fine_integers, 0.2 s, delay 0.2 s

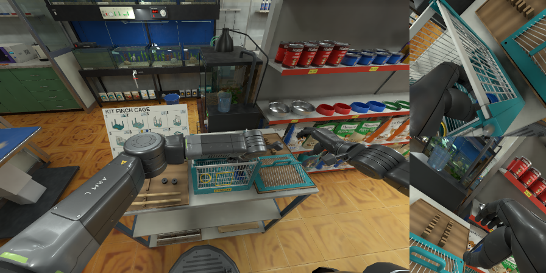R 435 -459 209, 47 1 -88, 88 3 47, 60, tips 15 9 124, 21 84 126, 4 84 126, -12 84 122, -28 87 109. L 399 -190 111, -25 1 -97, -97 -4 25, 10, tips 15 -34 125, 23 -59 125, 6 -59 125, -10 -41 66, -21 -39 59. Base. Head -5 43. Camera 74 -12 628, 73 -6 -68, -9 -100 0
43481,-45949,20851,19194,19827,4873,6024,1501,921,12427,2094,8443,12558,405,8446,12555,-1231,8441,12166,-2750,8694,10872,39908,-18953,11139,21363,-20500,-2817,1011,1464,-3402,12484,2325,-5905,12531,624,-5922,12513,-999,-4054,6608,-2105,-3928,5933,0,0,0,-861,7509

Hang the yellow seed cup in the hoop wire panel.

43469,-45945,20857,19193,19826,4876,5984,1517,958,12427,2091,8459,12558,409,8461,12558,-1227,8457,12167,-2741,8699,10869,40128,-18980,13072,21374,-20489,-2810,1026,1465,-3383,12488,2328,-5937,12534,626,-5913,12515,-1002,-4055,6625,-2075,-3932,5934,0,-1,-1,-854,7491
